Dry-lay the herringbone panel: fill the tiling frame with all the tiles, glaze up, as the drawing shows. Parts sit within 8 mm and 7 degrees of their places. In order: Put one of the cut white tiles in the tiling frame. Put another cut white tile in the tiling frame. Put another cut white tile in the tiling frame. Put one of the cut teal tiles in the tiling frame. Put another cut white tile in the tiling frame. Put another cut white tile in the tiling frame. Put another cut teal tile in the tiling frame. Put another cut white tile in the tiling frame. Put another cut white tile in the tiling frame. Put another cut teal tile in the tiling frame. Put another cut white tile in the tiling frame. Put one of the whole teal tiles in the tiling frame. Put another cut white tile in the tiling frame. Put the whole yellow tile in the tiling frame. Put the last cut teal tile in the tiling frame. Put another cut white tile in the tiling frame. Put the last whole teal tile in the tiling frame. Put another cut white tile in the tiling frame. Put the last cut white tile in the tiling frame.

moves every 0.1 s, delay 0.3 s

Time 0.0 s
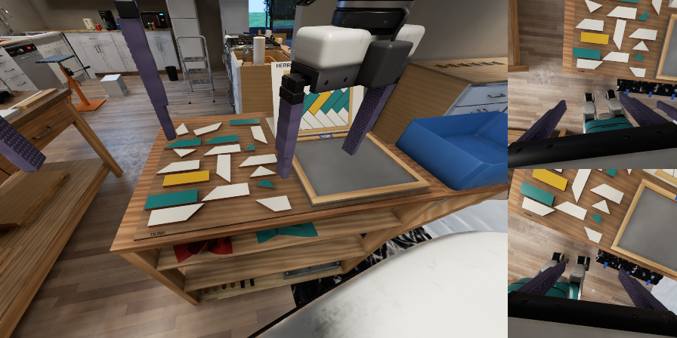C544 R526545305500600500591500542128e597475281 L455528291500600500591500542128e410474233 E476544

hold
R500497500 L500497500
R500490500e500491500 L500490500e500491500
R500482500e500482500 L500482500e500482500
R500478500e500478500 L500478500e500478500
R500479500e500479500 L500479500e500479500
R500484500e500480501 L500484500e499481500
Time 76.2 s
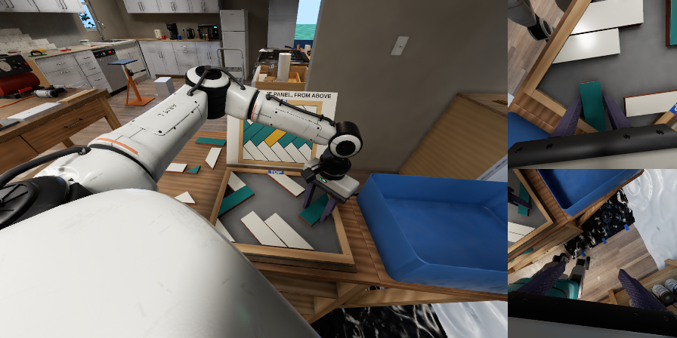C542 R579546230500600500570500429128e581476154 L546613328500600500436500577053e475527342 E546542

L490478509500494500500
L480480516500488500505
L469485524500481500500
L459489531500475501500e456494505
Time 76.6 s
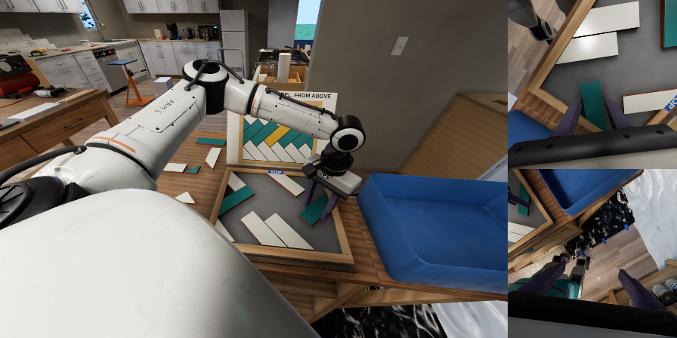C541 R579546230500600500570500429128e581476155 L546609329500600500435500576053e474524342 E546542

L451493535500471501500e450497503
L448496536500470500500e447502500
L446499535500469500500e448507497
L445500534500469501500e449508493
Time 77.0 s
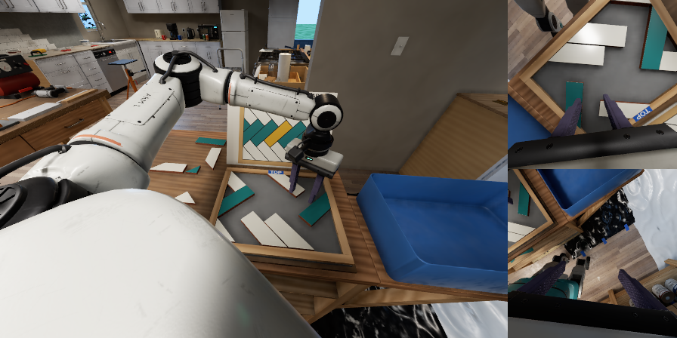C541 R579546230500600500570500429128e581476154 L533601338500600500417500556056e459521344 E546542

L444500532500469501500e450507489
L443500530500470501500
L443500528500470501500
L441500527500469501500
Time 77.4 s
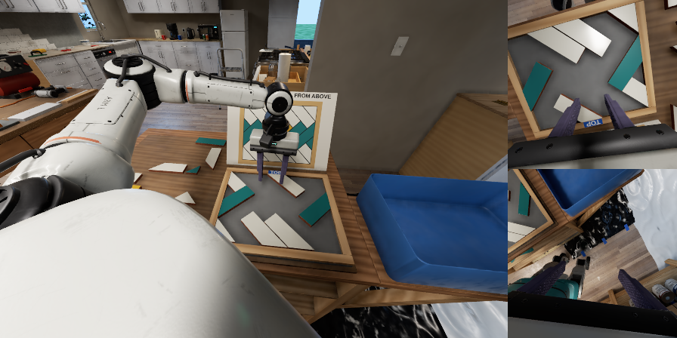C541 R579546230500600500570500429128e581476154 L510601353501600500401501513058e436524343 E546542

L441500526500469501500
L440500524500469501500
L440500522501469501500
L439500520501469501500
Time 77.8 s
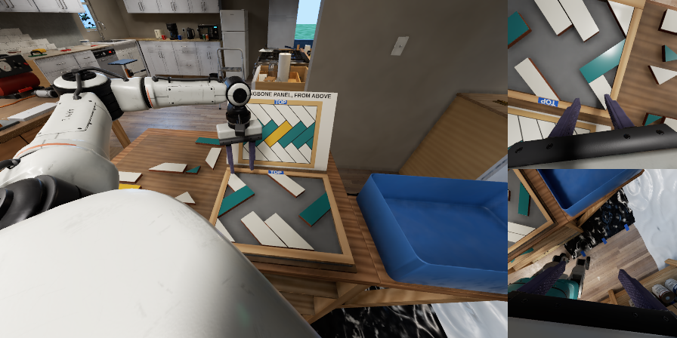C541 R579546230500600500570500429128e581476154 L484600365500600500406500467058e415529336 E546542

L439500518500470501500
L439503516500470501500
L439509514500470501500e483514480
L443516512500472501500e485514481
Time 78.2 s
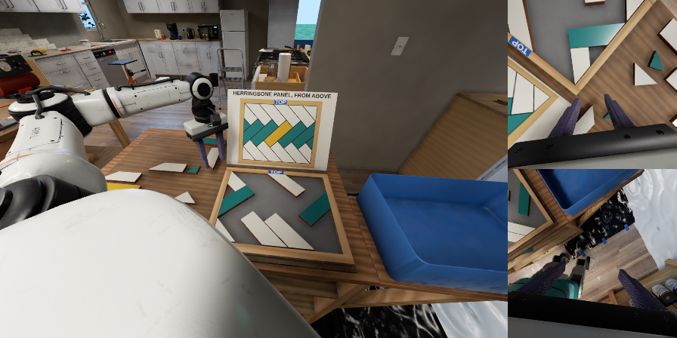C541 R579546230500600500570500429128e581476154 L458600375500600500431500427058e401535325 E546542

L451523510501476500500
L461523507501481501500
L473518504500487501500
L486511502500493501500
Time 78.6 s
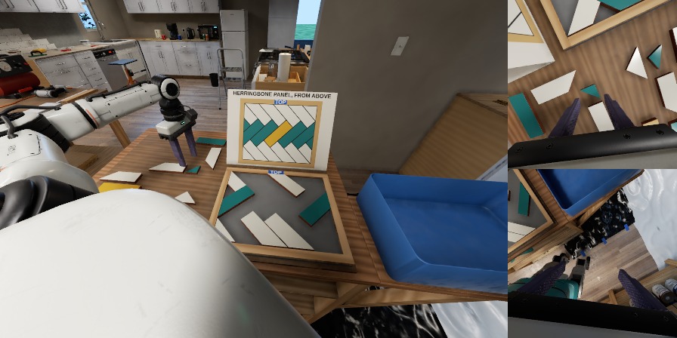C541 R579546230500600500570500429128e581476154 L432604381501600499469500405058e393541317 E546542

L495505501
hold
hold
hold
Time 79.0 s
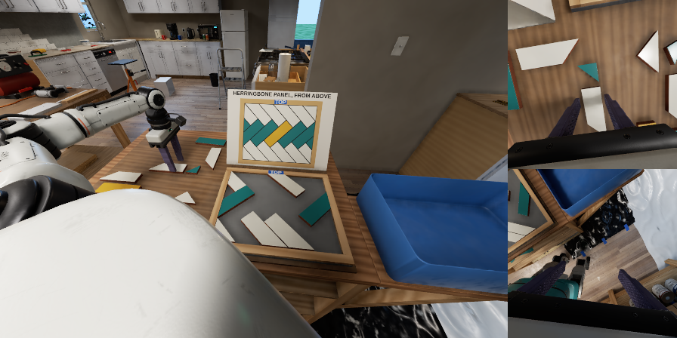C541 R579546230500600500570500429128e581476154 L419612383500600499490500400058e391542313 E546542

L500500500
hold
L500502500
L500505500
L500508500
L500509500500500500460
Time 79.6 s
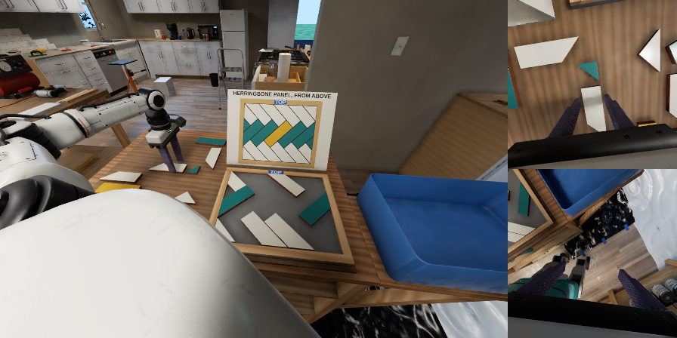C541 R579546230500600500570500429128e581476155 L419613383500600500490500400058e391542313 E546542

L500506499500500500460
L500503499500500500460
hold
L500500500500500500460
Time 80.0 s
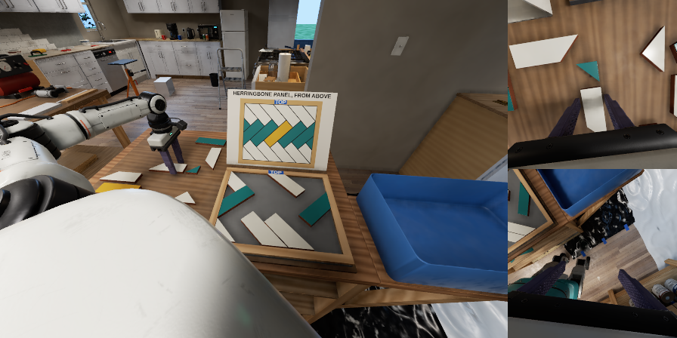C541 R579546230500600500570500429128e581476154 L419616383500600500490500400058e391542314 E546542

L500500500500500500490
L500498500500500500490
L500488500500500500490
L501477500
L508470498500501500500
L517469496500503500500
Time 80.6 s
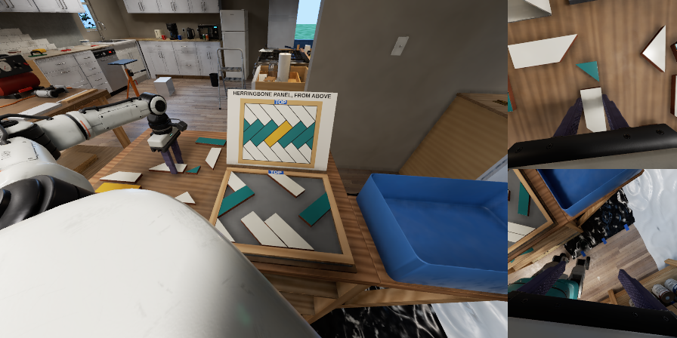C541 R579546230500600500570500429128e581476154 L419616383500600500490500400047e391542313 E546542

L532474493500505500500e506499508
L544481490500507500500
L553488488500509500500
L558493485499510500500
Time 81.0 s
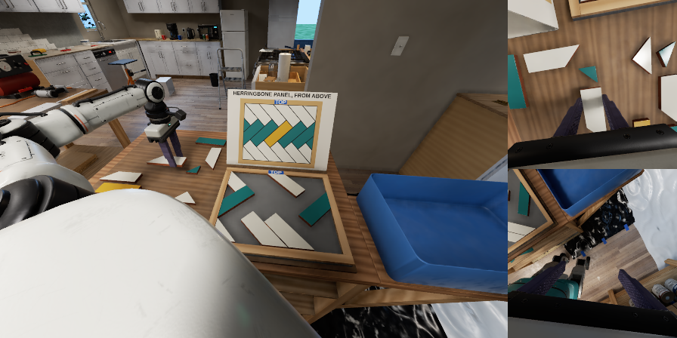C541 R579546230500600500570500429128e581476154 L422605382500600500488500401047e391541314 E546542

L561496485499511500500
L562498485500511499500
L561500485500510499500
L561500485500510499500
